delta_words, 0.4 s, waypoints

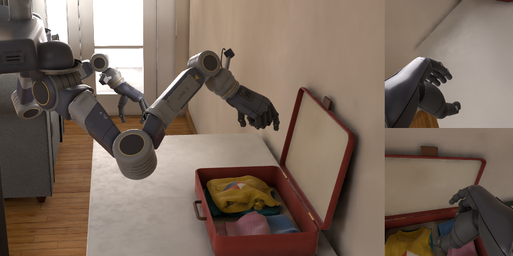R 192 558 1526, 23 90 38, 91 -6 -41, 52, tips 15 1 124, 15 92 125, 6 44 75, -10 40 66, -22 39 60. L -198 735 2041, 0 100 0, -100 0 2, 50, tips 14 -15 124, 21 -79 125, 4 -80 125, -13 -79 121, -28 -82 109. Base. Camera 858, 1 35 94, 100 -2 0

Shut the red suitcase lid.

R right 45 up 43 away 15 tipaway 13 cw 24 tipright 6 close 1t500500500i500500500m500500500r500500500l500500500 L right 0 open 1t500500500i500500500m500500500r500500500l500500500 B500500500
